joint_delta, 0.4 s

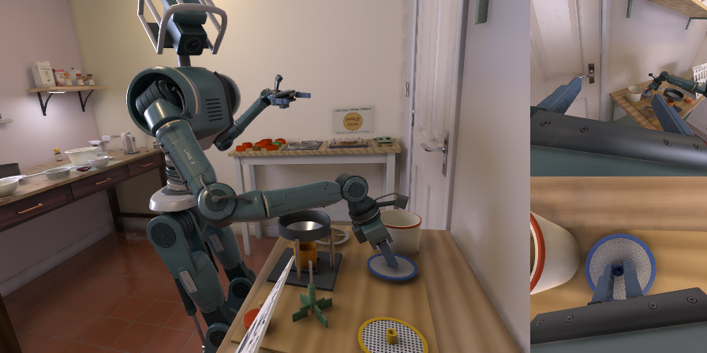R joints 33 27 -30 75 -150 69 14, 598 -270 41, 44 4 -90, 9 -100 0, 16. L joints -25 42 59 124 123 -66 129, 348 367 415, 72 -70 -7, -70 -71 -12, 110. Torso joints 473. Base. Camera 450 -964 454, -19 94 -27, 98 17 -9

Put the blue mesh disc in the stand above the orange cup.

R500548522682499659622484 L500499500500500500499500 B500500500
